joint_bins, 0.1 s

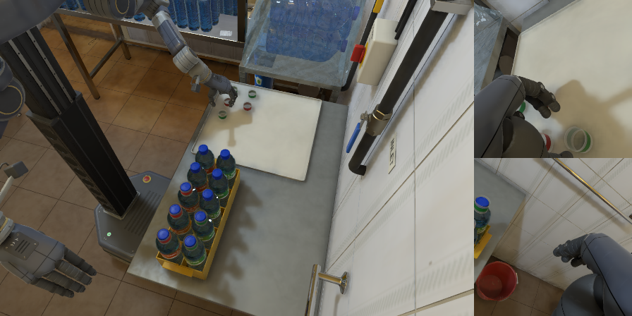R joints 88 63 -50 108 69 -97 2, 400 -430 358, 0 0 -100, 100 0 0, 96, tips 15 -12 123, 21 106 124, 4 106 125, -13 107 122, -28 104 102. L joints 95 56 -126 115 7 -65 77, 379 319 87, 0 0 -100, -88 -48 0, 50, tips 15 -14 125, 24 -79 125, 7 -80 125, -10 -40 66, -21 -39 60. Torso joints 730. Base. Camera 790 -457 995, -23 51 -83, 92 40 -1

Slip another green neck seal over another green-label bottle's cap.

128 128 128 128 128 128 128 255 128 128 128 128 128 128 128 128 128 128 128 128 128 128 128 128 126 125 124 125 132 130 135 128 128 128 128 128 128 128 128 128 128 128 128 128 128 128 128 128 128 128
